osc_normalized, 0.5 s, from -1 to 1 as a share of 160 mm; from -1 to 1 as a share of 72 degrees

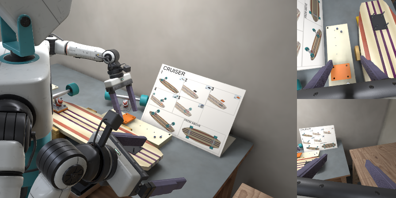R 365 -339 334, 81 41 -43, 36 -91 -19, 128. L 462 294 96, 25 -35 -90, -80 -60 1, 92. Base. Camera 151 -827 748, 30 84 -44, 95 -30 8

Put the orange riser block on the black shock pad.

[0.000, 0.000, 0.000, 0.000, 0.000, 0.000, -1.00, 0.036, 0.216, -0.129, -0.045, -0.034, 0.001, -0.44, 0.000, 0.000, 0.000]
